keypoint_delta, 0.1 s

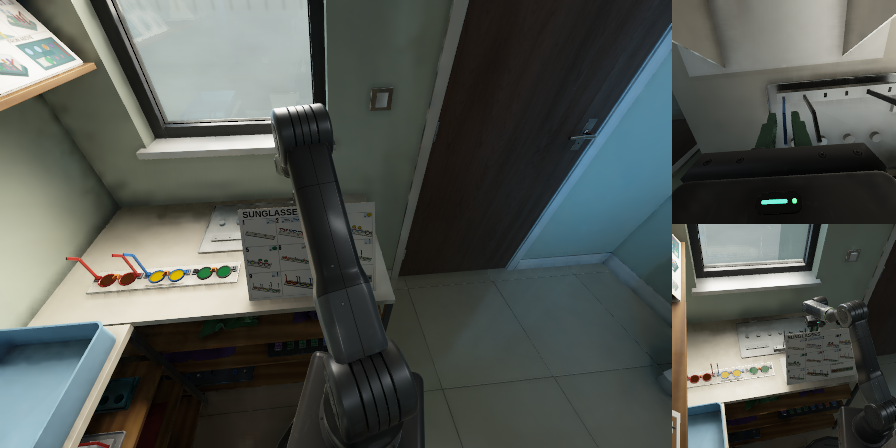R -94 653 757, 0 100 -5, -100 0 -9, 20. Base. Head 12 42. Camera 781, 0 67 74, 100 0 0

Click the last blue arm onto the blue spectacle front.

R500530498501500500501500500 B500500500
